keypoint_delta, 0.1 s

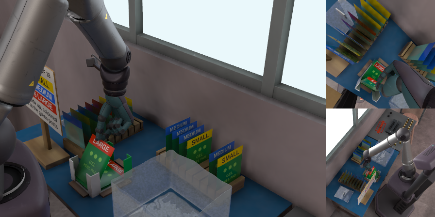R -165 583 908, -47 76 -46, 54 65 53, 0, tips 16 38 123, 17 53 125, 7 45 64, -10 42 57, -22 41 52. Base. Camera 707, 0 48 88, 100 -1 0

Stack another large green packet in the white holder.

R499502498498500501500500499t501505498i500496498r500500500l501500500 B500500500
